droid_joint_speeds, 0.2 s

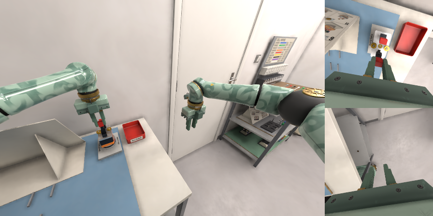R joints 110 34 -104 78 -111 101 -10, 582 -219 125, 0 0 -100, 36 -93 0, 27. L joints 108 31 -90 72 136 -119 -78, 592 210 191, 0 0 -100, 35 -94 1, 19. Torso joints 290. Base. Head -8 31. Camera 175 -12 498, 85 -12 -52, -14 -99 0

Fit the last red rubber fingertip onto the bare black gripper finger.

[0.00, 0.00, 0.00, 0.00, 0.00, 0.00, 0.00, 0.75, -0.03, 0.00, 0.01, 0.00, -0.04, 0.02, -0.02, 0.92, 0.000, 0.000, 0.000, 0.00, 0.00, 0.00]
